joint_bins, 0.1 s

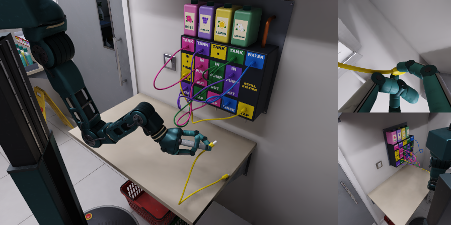R joints 32 10 121 0 -90 -22, 546 -250 1164, 94 -30 -19, 25 18 95, 23, tips 0 29 106, 11 7 149, -14 8 150. Torso joints 823. Base. Camera 338 -815 1713, 12 82 -56, 99 -16 -2

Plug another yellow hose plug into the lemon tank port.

120 127 139 108 128 107 14 128 128 128 128 128 128 128 128 128 128 128 128 128
